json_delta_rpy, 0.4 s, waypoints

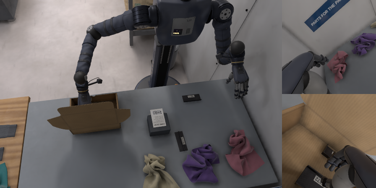R 383 -582 51, 1 0 -100, 100 0 1, 21, tips 15 29 124, 21 64 125, 4 64 126, -13 65 121, -28 67 109. L 470 220 253, 26 0 -97, -97 0 -26, 96, tips 15 12 123, 21 -106 124, 4 -106 125, -13 -107 122, -28 -104 102. Base. Camera 956 -385 1196, -48 10 -87, 15 99 3

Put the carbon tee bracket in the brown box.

{"right": {"position": {"x": 3.5, "y": 15.9, "z": 75.1}, "rotation": {"roll": -0.2, "pitch": 0.5, "yaw": 0.0}, "index": {"index_x": 0.0, "index_y": 0.1, "index_z": 0.0}, "middle": {"middle_x": 0.0, "middle_y": 0.1, "middle_z": 0.0}, "ring": {"ring_x": 0.0, "ring_y": -0.1, "ring_z": 0.0}, "little": {"little_x": 0.1, "little_y": -0.1, "little_z": 0.0}}, "left": {"position": {"x": 0.0, "y": 0.2, "z": -0.1}}, "base": {"forward": 0.3, "left": 0.0, "turn_left": 0.0}}
